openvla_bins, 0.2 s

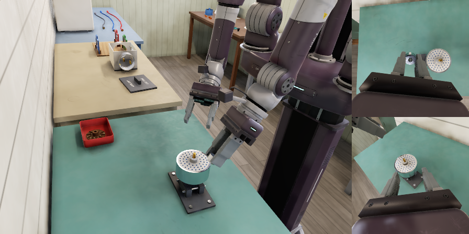R 67 12 807, -31 88 -37, -94 -23 24, 60. L 94 94 623, -57 80 20, -19 -36 91, 27. Base. Camera 620, 6 -85 -52

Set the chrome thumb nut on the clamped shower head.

129 119 137 128 128 128 162 122 123 144 136 150 115 2 128 128 128
